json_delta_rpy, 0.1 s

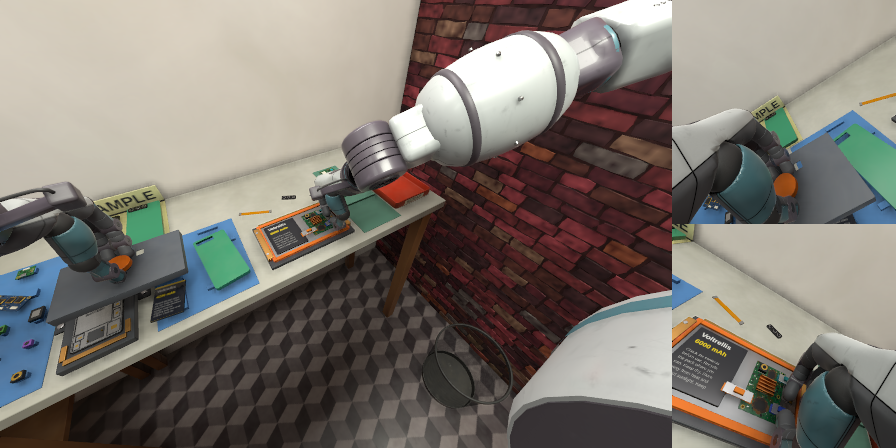R 613 -259 26, 0 0 -100, 99 -12 0, 4, tips 24 40 133, 27 76 135, 8 54 93. L 629 143 118, 2 -3 -100, -100 0 -2, 27, tips 21 -35 153, 34 -83 155, 9 -83 154. Base. Camera 248 -43 428, 60 -38 -70, -53 -85 0

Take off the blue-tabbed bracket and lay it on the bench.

{"right": {"position": {"x": 0.2, "y": 0.1, "z": -1.5}}, "left": {"grip": 0.10}}
